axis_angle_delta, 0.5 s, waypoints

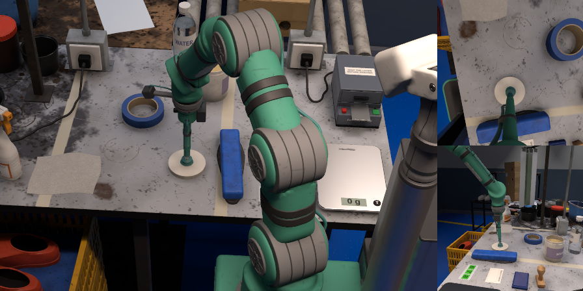R 270 -457 809, 1 -4 -100, 6 -100 4, 0. Camera 186 786 2133, 0 -70 -71, -100 -4 3

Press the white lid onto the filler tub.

position: 0.0 -0.5 3.0; rotation: 0.99 0.16 0.02 0.3
